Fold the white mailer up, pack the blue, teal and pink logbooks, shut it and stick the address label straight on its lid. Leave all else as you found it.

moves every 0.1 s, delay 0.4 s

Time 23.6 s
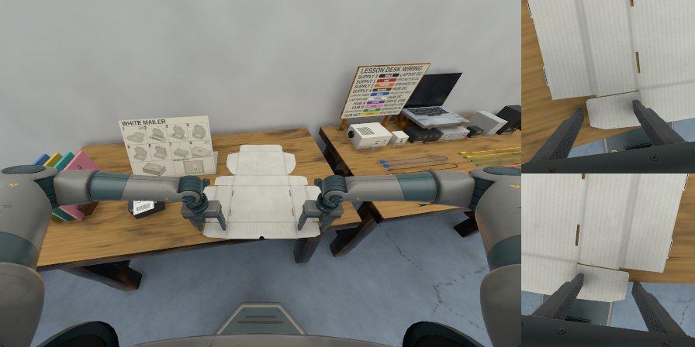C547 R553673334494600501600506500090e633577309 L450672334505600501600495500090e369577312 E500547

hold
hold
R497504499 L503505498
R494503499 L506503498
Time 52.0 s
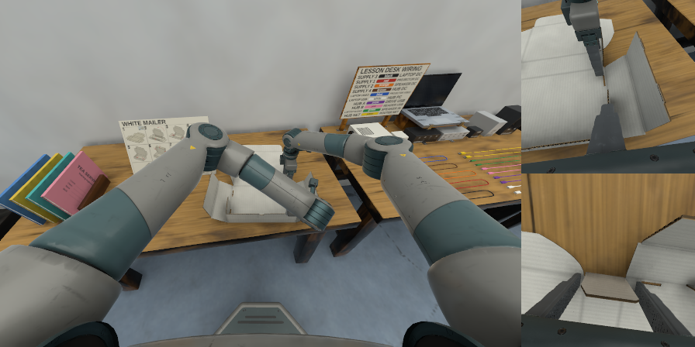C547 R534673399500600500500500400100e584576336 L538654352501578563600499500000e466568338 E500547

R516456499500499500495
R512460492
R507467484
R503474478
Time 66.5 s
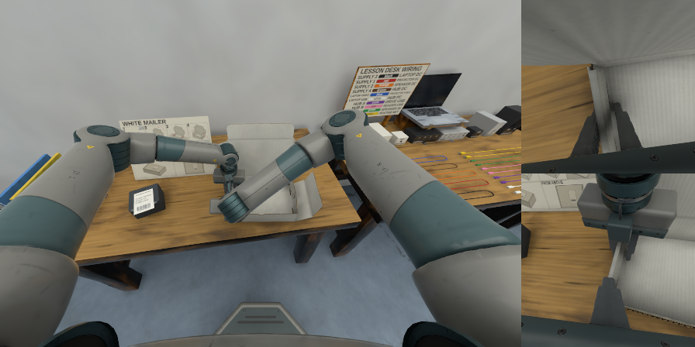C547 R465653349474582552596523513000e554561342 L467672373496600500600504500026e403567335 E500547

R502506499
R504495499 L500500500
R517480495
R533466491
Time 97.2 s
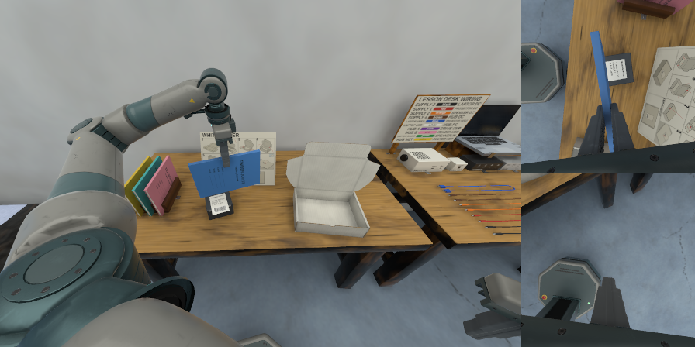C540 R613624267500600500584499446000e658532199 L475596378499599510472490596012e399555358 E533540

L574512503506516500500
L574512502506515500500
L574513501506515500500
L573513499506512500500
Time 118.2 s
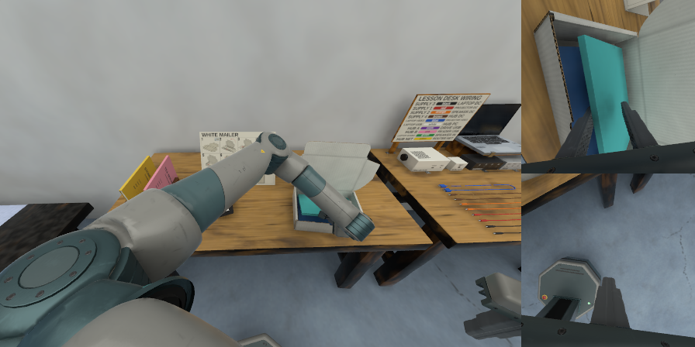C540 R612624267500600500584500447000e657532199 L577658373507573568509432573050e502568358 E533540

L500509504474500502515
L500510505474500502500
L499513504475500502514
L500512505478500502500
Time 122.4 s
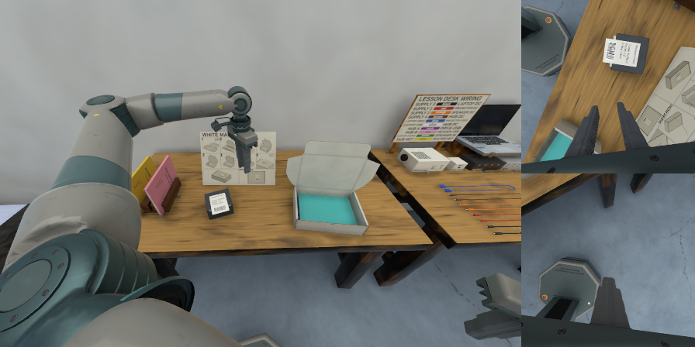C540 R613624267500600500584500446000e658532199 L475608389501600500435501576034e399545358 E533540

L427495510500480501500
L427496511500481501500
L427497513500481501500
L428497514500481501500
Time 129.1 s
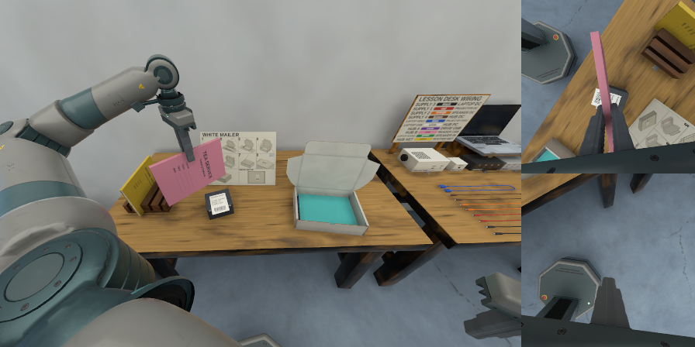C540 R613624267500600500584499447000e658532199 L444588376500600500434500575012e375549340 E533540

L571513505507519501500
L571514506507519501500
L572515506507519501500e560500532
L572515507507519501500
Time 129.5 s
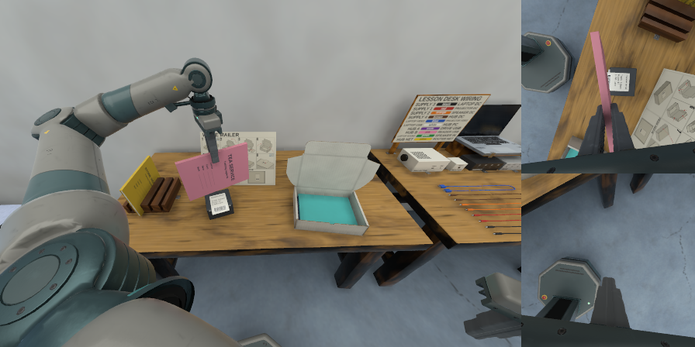C540 R613624267500600500584499446000e658532199 L465591378499600503455496589012e390548352 E533540

L573515507507520501500
L573515507507519501500
L573515506507519501500
L573515505507519501500
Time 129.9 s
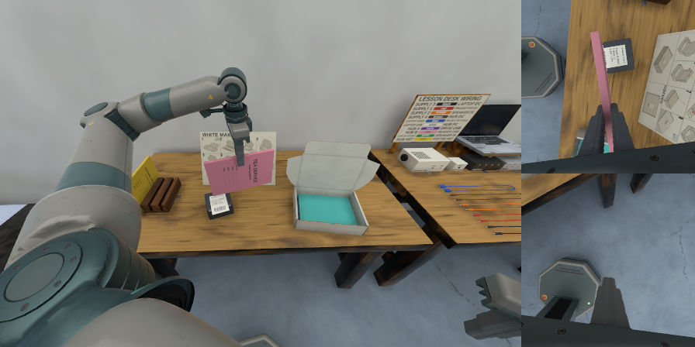C540 R613623267500600500584499446000e658532199 L490596380499599512477488597012e409548363 E533540

L572515504507519501500
L572515501508515500500
L572514498509510500500
L572512495509505499500
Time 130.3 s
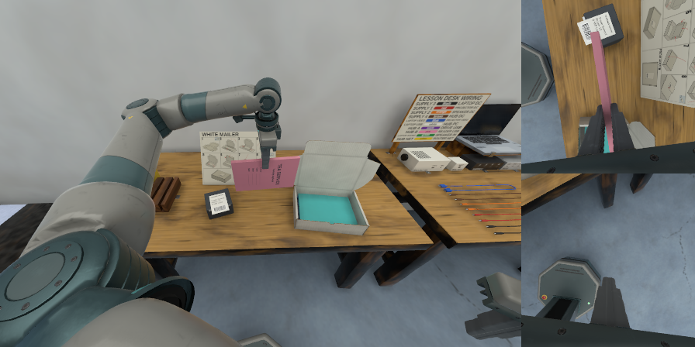C540 R613623267500600500584500447000e657532198 L513602382500598519498481598012e429549370 E533540

L572512492509502499500
L572512490509501498500
L568511489509500498500e568503493
L549507492507500498500
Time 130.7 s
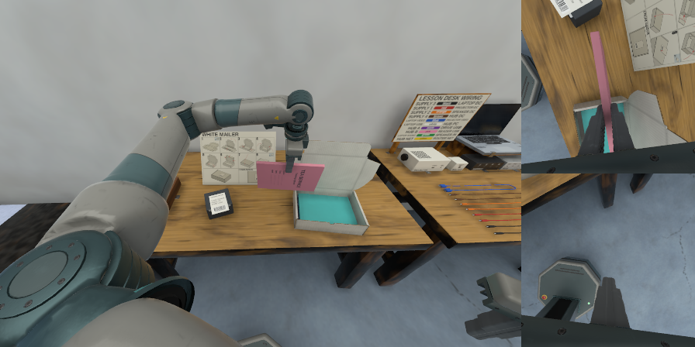C540 R613623267500600500584500447000e657532198 L533607383502597526511474596012e450552372 E533540

L527502495
hold
hold
hold
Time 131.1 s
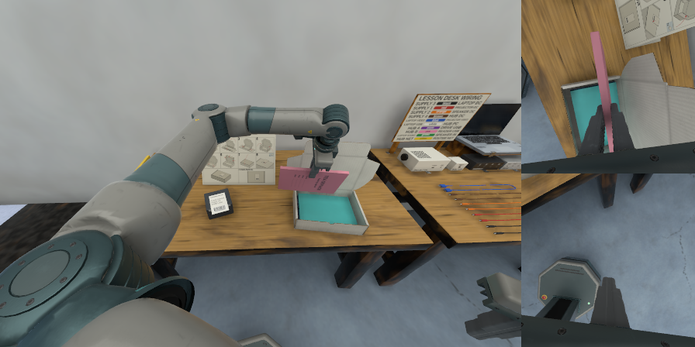C540 R613623267500600500584500446000e657532198 L556611380504594534512465593012e471553370 E533540

L499498500
hold
L499498499501500500500
L504502497505500499500
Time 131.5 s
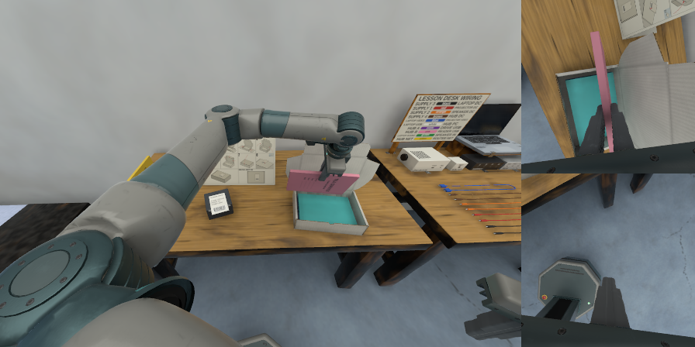C540 R612624267500600500584500447000e657532199 L560612379504593537511463592012e474553370 E533540

L515508493511500498500
L525515489517500498500
L532519486521500498500
L533522484522501497500
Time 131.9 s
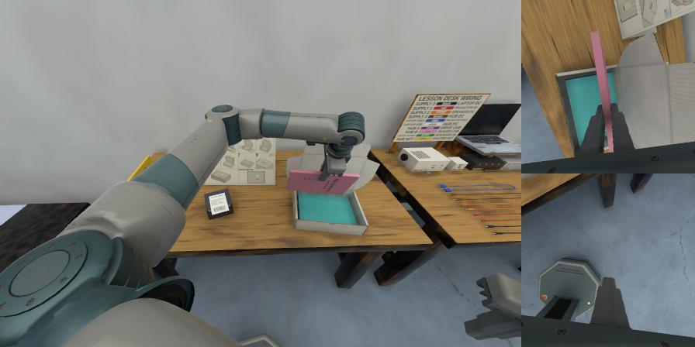C540 R613624267500600500584500446000e657532198 L560612379504593537511463592012e474554370 E533540

L530524484523501497500
L524529486522501497500e541518483
L515534489522500497500e540512482
L508540492521500497500e538505482
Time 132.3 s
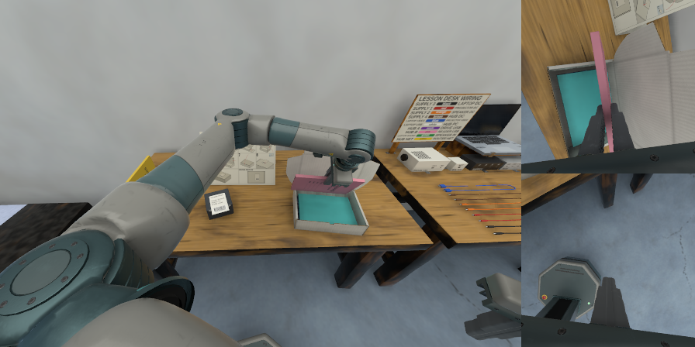C540 R613624267500600500584500447000e657532199 L568618376506585553510447584012e485557367 E533540

L503544494521500497500e539503480
L500542496520501497500e537509479
L498538497518501498500e531518480
L498533498516500498500e525526481
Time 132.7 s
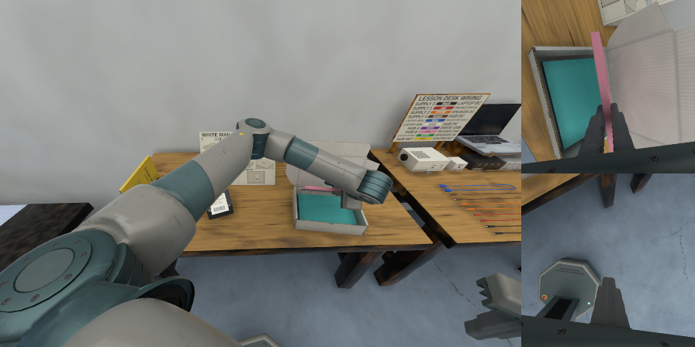C540 R612624267500600500584500446000e657532199 L576628373508569572509428568012e498562361 E533540

L497530498514500498500
L498528497514500498500e521530480
L498528496514500498500e525524477
L499523499507500499500e519514483
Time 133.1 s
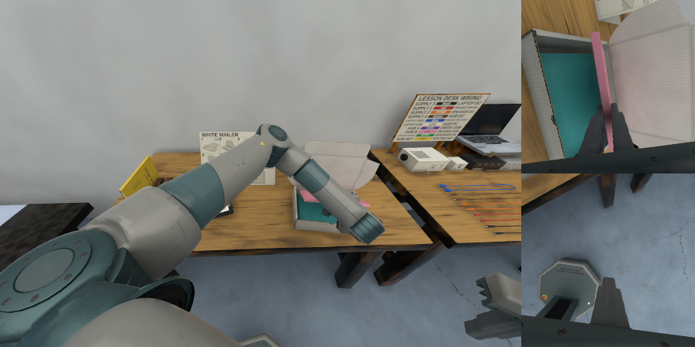C540 R612624267500600500584500446000e657532199 L576641372511552585507415552012e508566355 E533540

L499515504496500501500e503499498
L499507507484500502510e488486512
L499506507476500503500e478479520
L499505507472500503513
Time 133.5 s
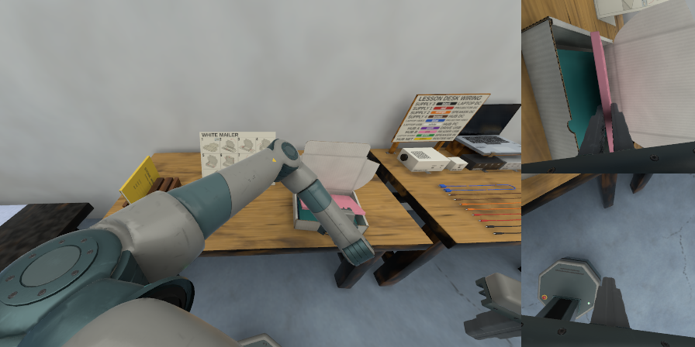C540 R612624267500600500584500447000e657532199 L576652371511539591505408539012e515574349 E533540

L500502506472500503500
L499502505473500503514
L500503505473501503500
L500504504473501503515
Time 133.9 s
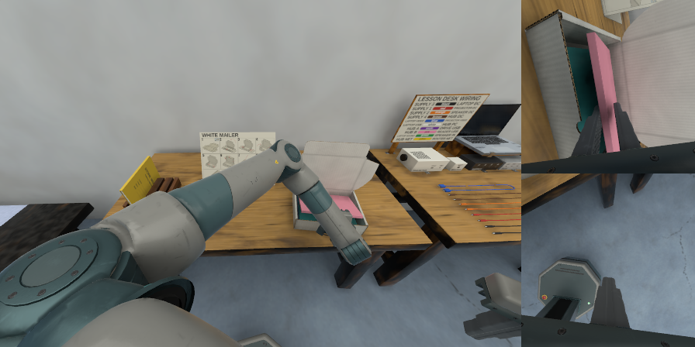C540 R612624267500600500584500446000e657532199 L577655373510551585507414551035e510569353 E533540

L500505506473500502500
L500505505473500502514
L500505506474500502500
L500506505474500502514
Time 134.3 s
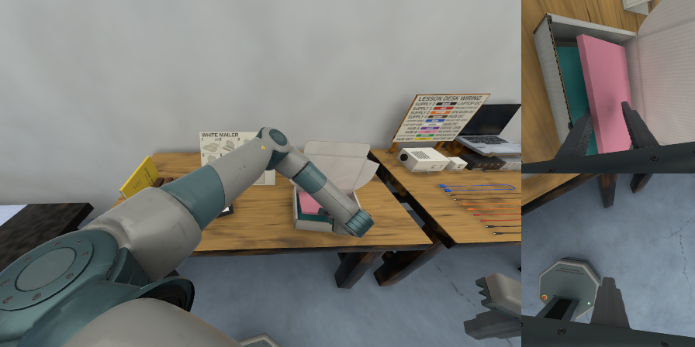C540 R612624267500600500584500446000e657532199 L577657375507577564510436576065e502564359 E533540

L500507506474501502500
L500509506474500502514
L500511507474500502500
L500511504478500502513
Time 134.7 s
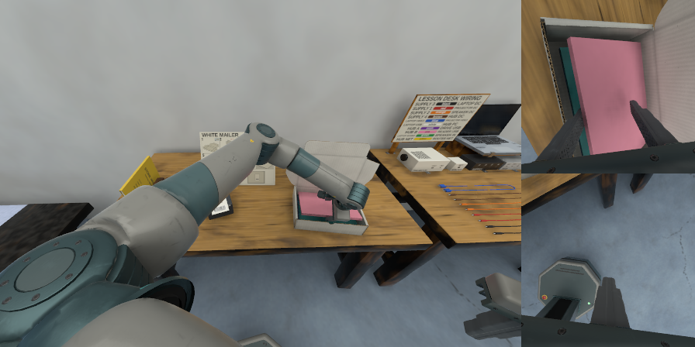C540 R612624267500600500584500447000e657532199 L577659376504592539511461591094e496564362 E533540

hold
L499504499493501500500
L498500499
L498499499500500500506
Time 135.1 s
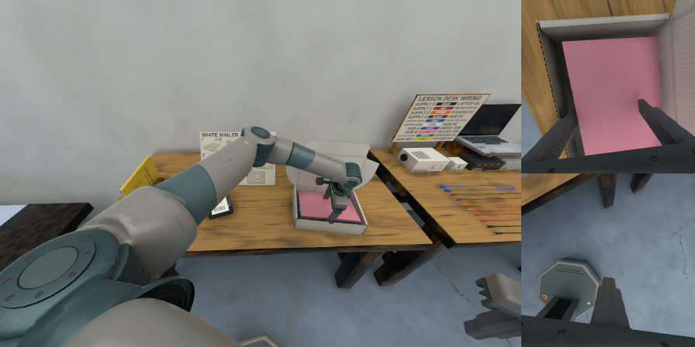C540 R613624267500600500584500447000e657532199 L577662378501599512512488599122e496569361 E533540

hold
L499499500500500500500
hold
L499487500
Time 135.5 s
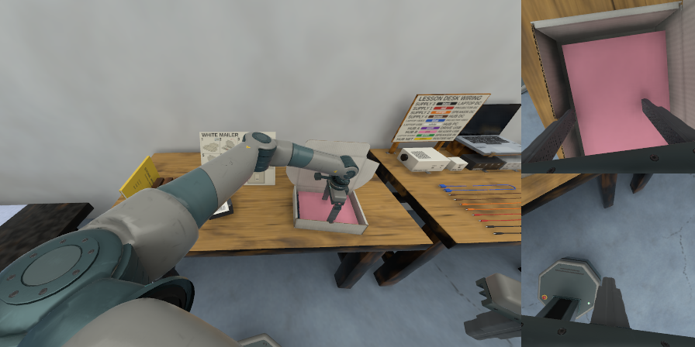C540 R612624267500600500584500447000e657532199 L577664378501600506513494599128e496570361 E533540

L498466499498500500500
L498446499497500500500
L497435498496500500500
L493437496496502501500
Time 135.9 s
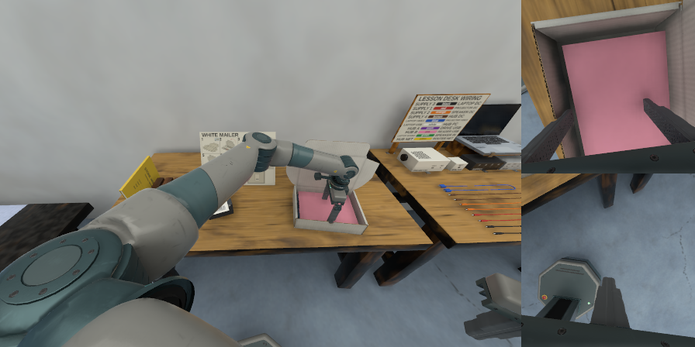C540 R612624267500600500584500446000e657532199 L577663378500600506513494599128e496570361 E533540

L489445494496507501500
L482457492497513501460
L477469490498519501460
L472478488499522500460
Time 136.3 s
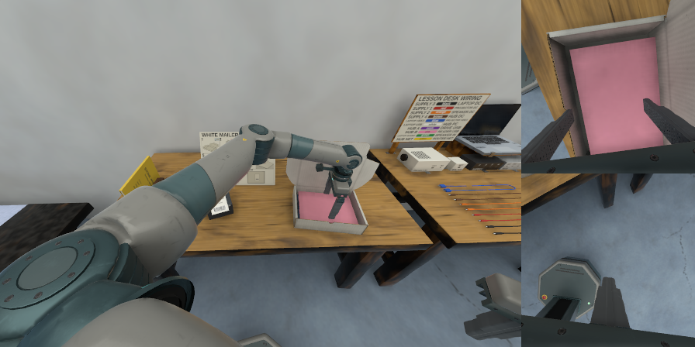C540 R612624267500600500584500447000e657532199 L577648378501600503513497599128e494561363 E533540

L469483488500524500460
L468486488500524500460
L468487487500525500460e471490508
L468487487499525500460e471490507
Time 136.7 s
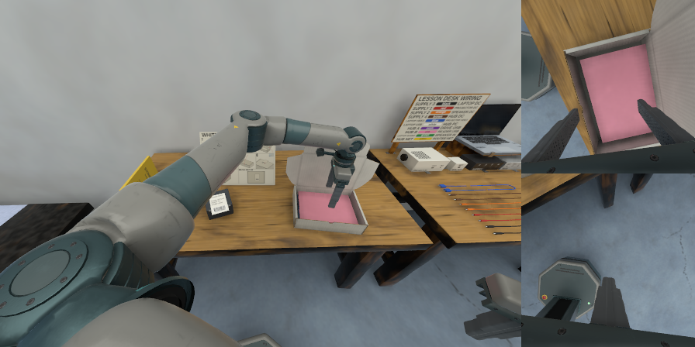C540 R612624267500600500584500446000e657532199 L571634375500600500530500595083e487554366 E533540

L468487486499525501486
L467488487499525501500
L467487487500525501500
L468487487500525500500
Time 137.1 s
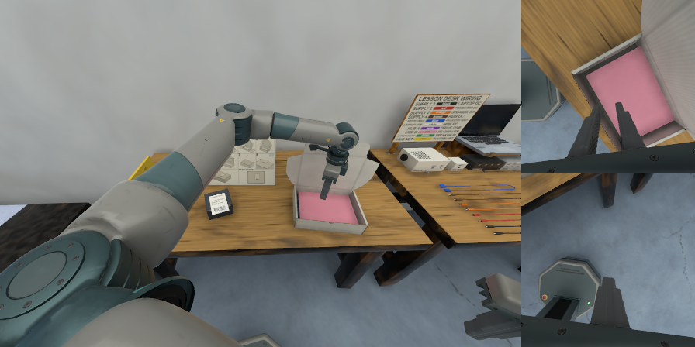C540 R613624267500600500584500447000e657532199 L563631372500600501552499586000e477551369 E533540

L468487487499525500500
L467487487499525500500
L467487487499525501500
L468487487500525501500
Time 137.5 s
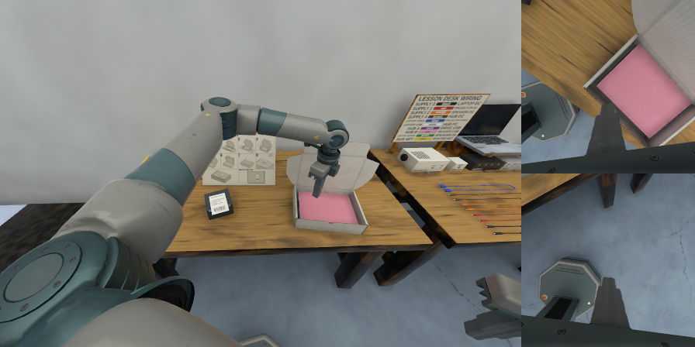C540 R613624267500600500584500446000e657532199 L552626367500600501575499566000e467548371 E533540

L468487486500525501500
L468488486500525500500
L468488486499525500500
L468488487499524500500
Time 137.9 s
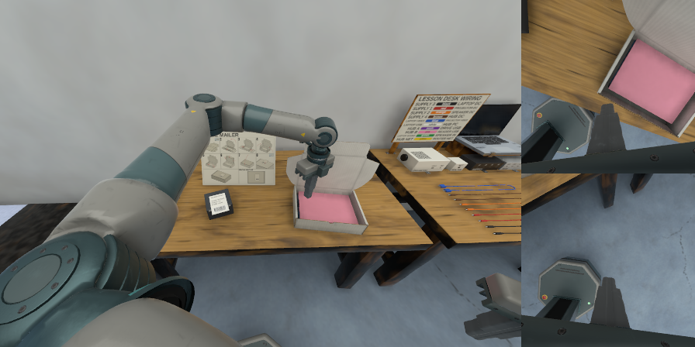C540 R613624267500600500584500446000e657532199 L543623364500600500589500546000e457546372 E533540

L468487487499524501500e474491498
L468487487500525501500
L468487487500525501500
L468488486500525500500
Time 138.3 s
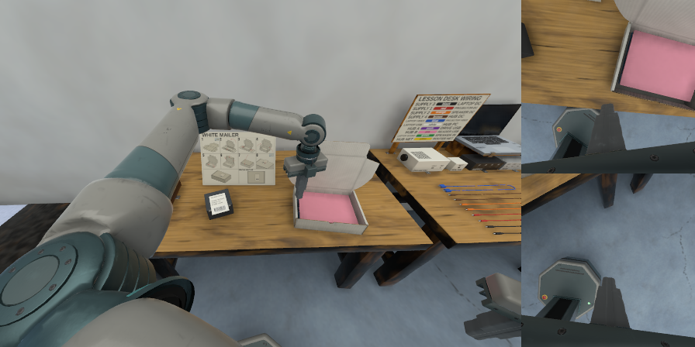C540 R613624267500600500584500447000e657532199 L533619360500600500598500520000e448544372 E533540

L468487487500525500500
L468488487499525500500
L468488487499525501500
L468488486499525501500
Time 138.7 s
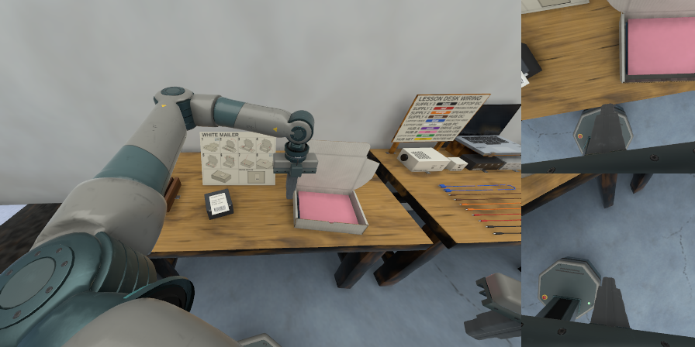C540 R613624267500600500584500446000e657532199 L524615356500600500600500492000e439541371 E533540

L468487486500525500500
L473489489500521500500
L482493493
L491496496
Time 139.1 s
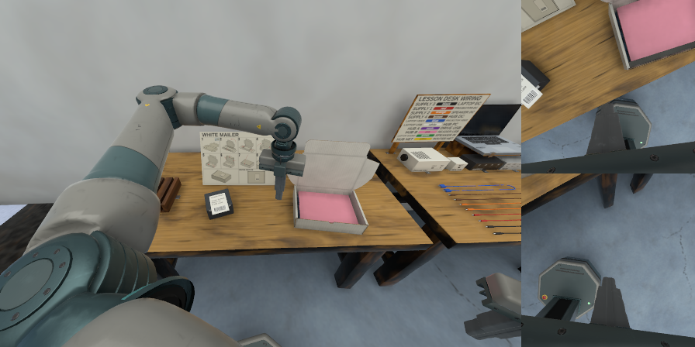C540 R613624267500600500584500446000e657532199 L514612352500600500594500465000e429541369 E533540

hold
hold
hold
hold
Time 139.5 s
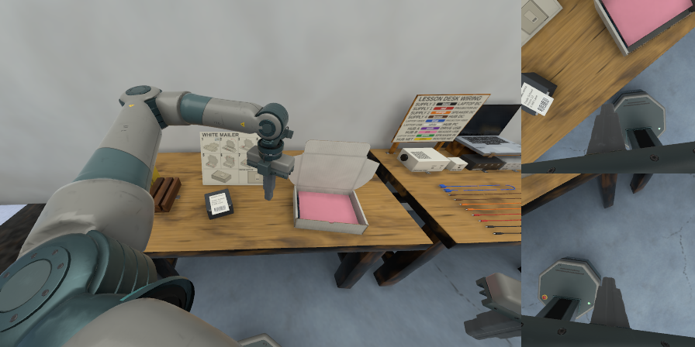C540 R613624267500600500584500447000e658532199 L506609349500600500585500447000e423541368 E533540

hold
hold
L498500499
hold
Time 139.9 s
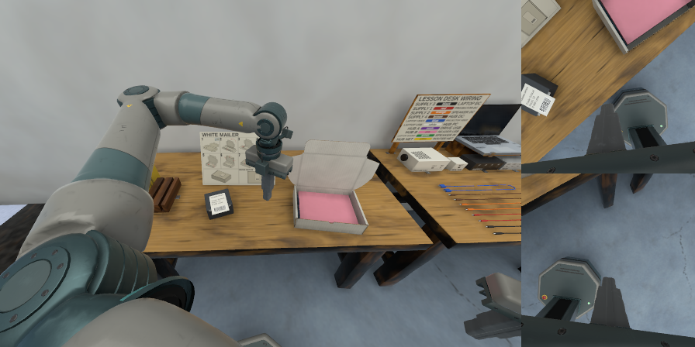C540 R613624267500600500584500447000e657532199 L506608349500600500584500446000e423540368 E533540

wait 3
B501498503
B503491513
B507481526
B512472540
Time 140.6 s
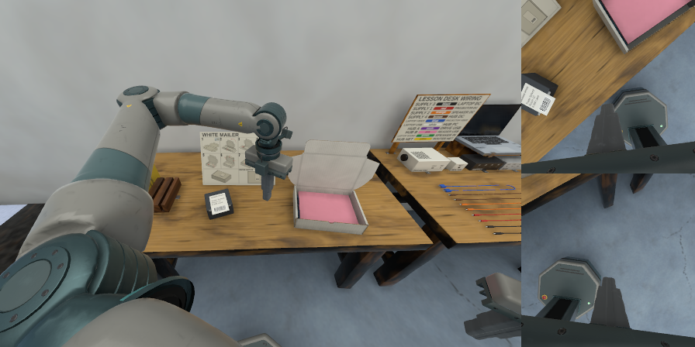C540 R613624267500600500584500446000e657532199 L506609349500600500584500446000e423541368 E533540

B516464552
B519457561
B521452568
B523450573
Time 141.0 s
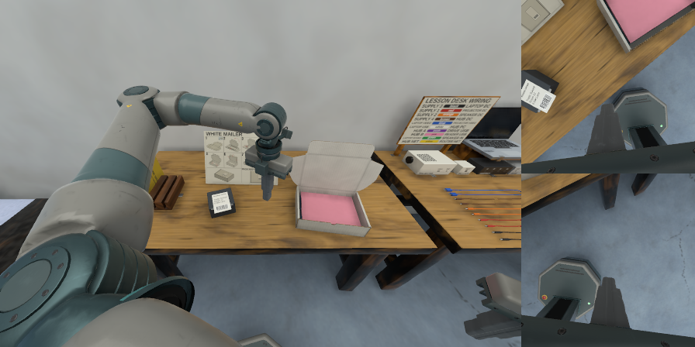C540 R613623267501600500584499447000e659532199 L506609349500600500584500446000e424541368 E533540

B524449576
B523450574
B521452570
B519457563
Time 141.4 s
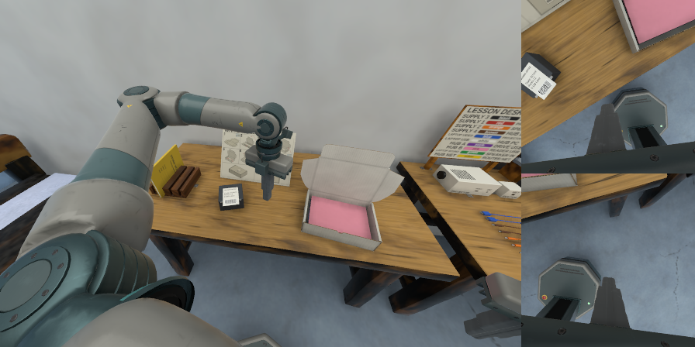C540 R613624267500600500584500446000e661532203 L506609349500600500584500446000e421541365 E533540

B516463554
B513471542
B509480529
B504490515
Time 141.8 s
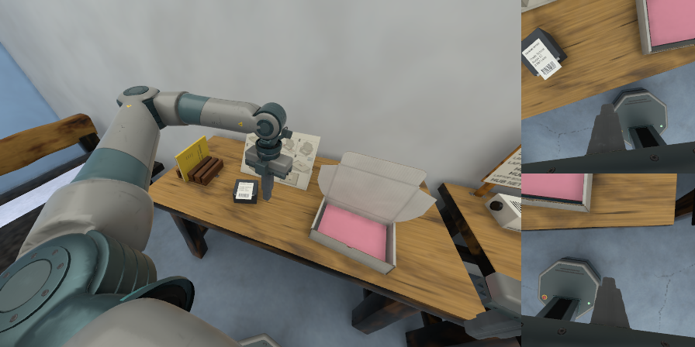C540 R613624267500600500584500447000e657532199 L505609349500600500584500446000e422541368 E533540

hold
hold
hold
hold
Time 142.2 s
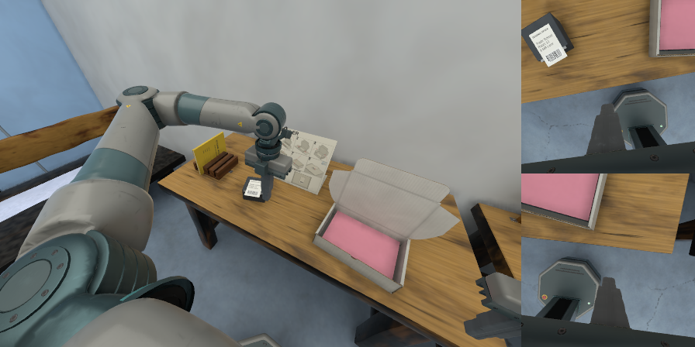C540 R612624267500600500584500447000e657532199 L505609349500600500584500446000e421541367 E533540

hold
hold
hold
hold
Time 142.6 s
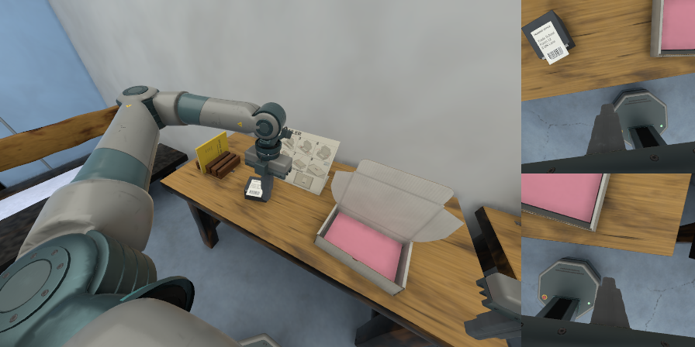C540 R613623267500600500584500447000e658532199 L506609349500600500584500446000e423541368 E533540

E497500
E480501
E450502
E415504
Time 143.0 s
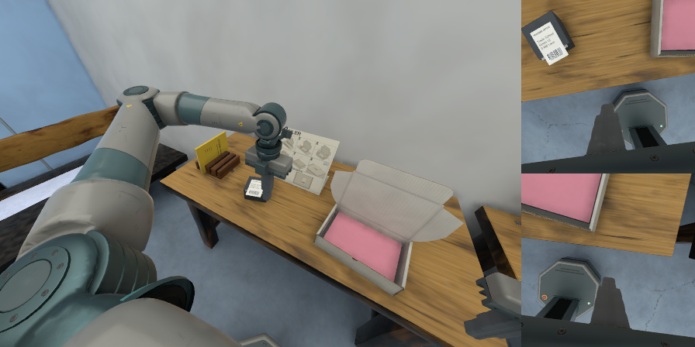C540 R613624267500600500584500447000e657532199 L506609349500600500584500446000e423541368 E533540

E389505
E377506
E384505
E407504
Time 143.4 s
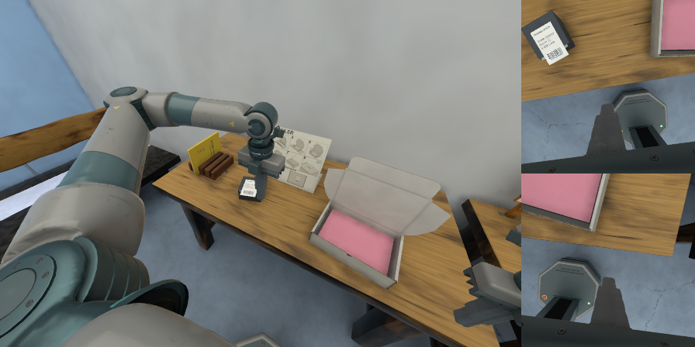C541 R608624280500600500590500457000e660532217 L492609349500600500590500456000e407541358 E526540

E442502
hold
hold
hold
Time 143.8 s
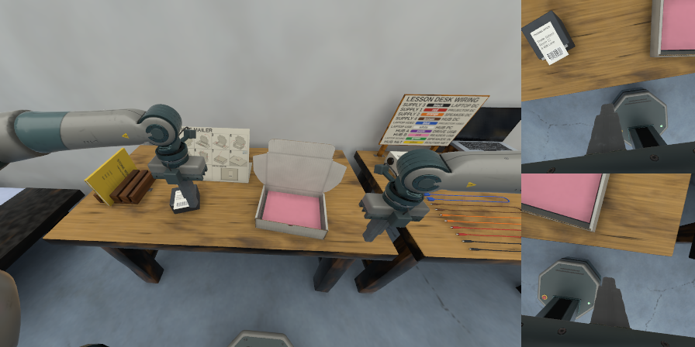C542 R570623325500600500600500505000e646531296 L435608331500600500600500505000e357540298 E497542

hold
hold
hold
R500492520500501502500 L510497517501504499500
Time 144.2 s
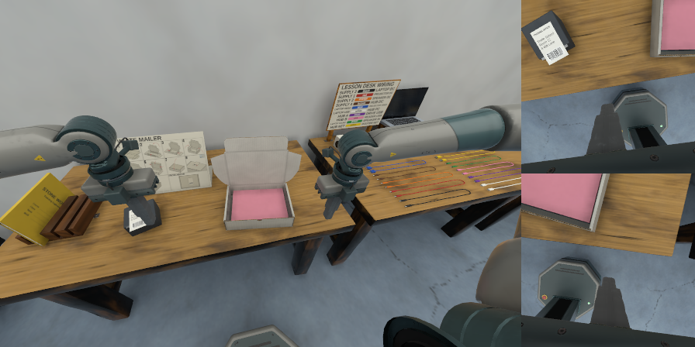C542 R556623335500600500598500520000e635531316 L422608320500600500598500519000e349540276 E489542

R501484542500503503540 L521495535502507498540
R502478560499504504540e495495504 L530493551502510497540
R502477567499504505540e491492507 L534492557502511497540
R502475569500504505540 L534492558503512497540
R501474568500504505540 L534491557503512496540
R501473568500504505540 L534491557504512496540
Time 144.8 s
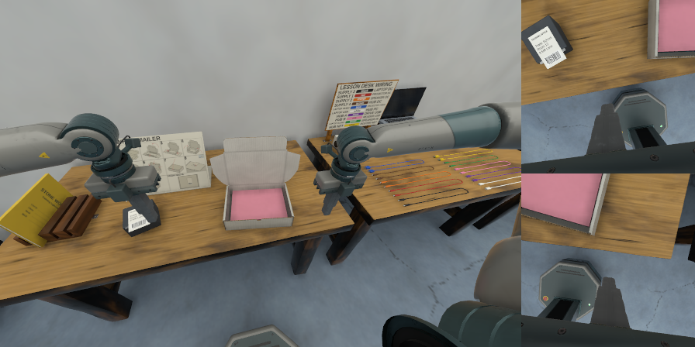C542 R556620342499600500598501518019e635531317 L425607327501600501599498515021e353540283 E489542

R500474568500504505540e478495519 L534491557504511496534e538499537
R501475568501504505516e475496521 L534492558504511496500
R501475569501504505500e471495523 L534491558504511496500
R499477569501505505500e466497526 L533491558504512497500
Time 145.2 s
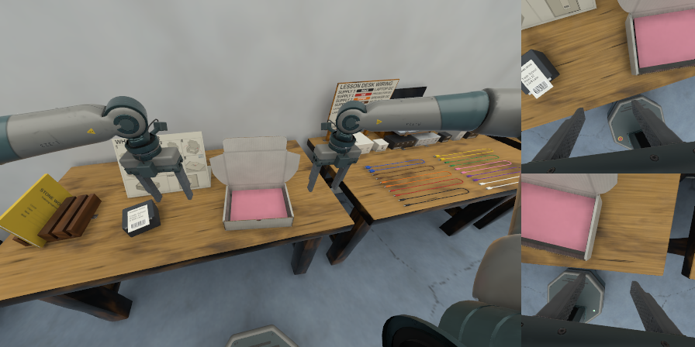C542 R556612367492600498599508513112e630529320 L437604347506600502600494500115e364540296 E489542

R496480568501504504500 L533491558504512497500
R490487568 L531492558504511497500
R484493567501502501500 L528494559503510497500
R475502557 L523497559503507497500
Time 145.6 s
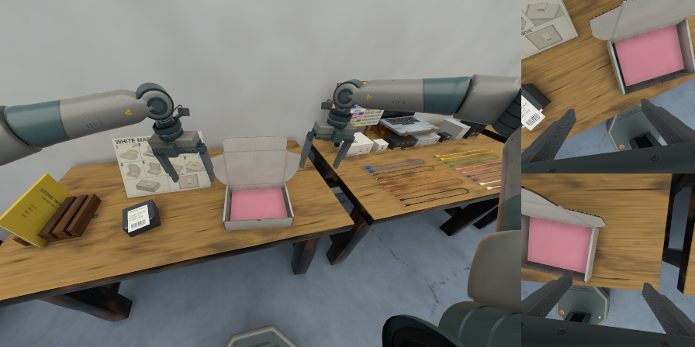C542 R557605386487599498599513509128e622527326 L447602363510599504599490489120e376539307 E489542

R465510543 L518501559502505498500
R454518521 L513508555502503499500
R445524502e460509518 L510516548
R439529489 L509531534
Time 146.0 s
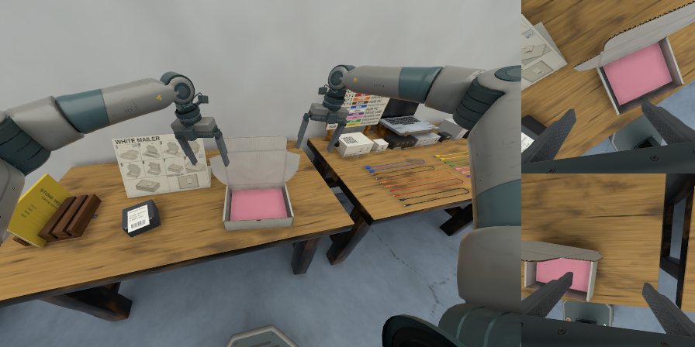C542 R554601408484599498598516506128e606529337 L457600382514599505597488477120e392540317 E489542

R439529484 L508543519
R454521486 L504537508
R473512491 L502523502
L500508500
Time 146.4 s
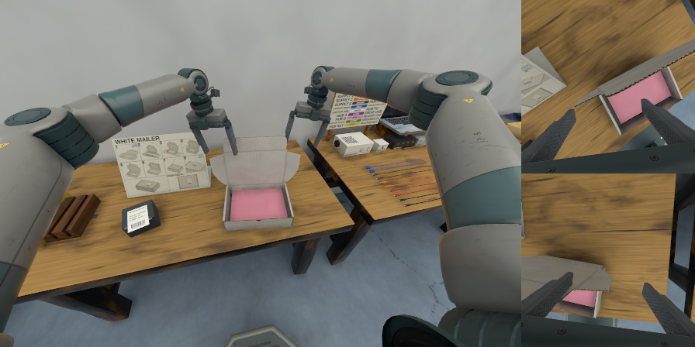C542 R538608414484599498599516506128e594532343 L462605400516599504595486473120e407544323 E489542

hold
hold
hold
hold
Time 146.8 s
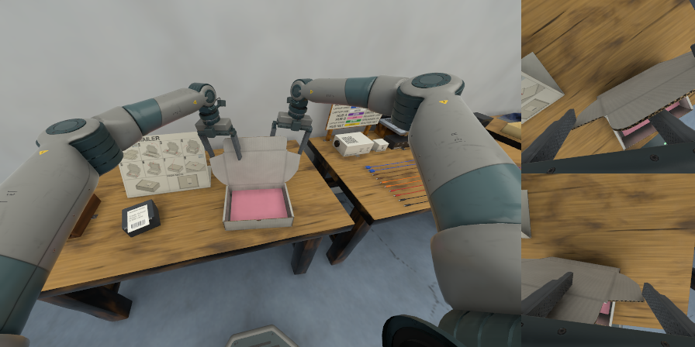C542 R527614411485599499599515506128e589533345 L464614402515599505595486473120e411549324 E489542

hold
R498499499 L498499498
L498499498
hold
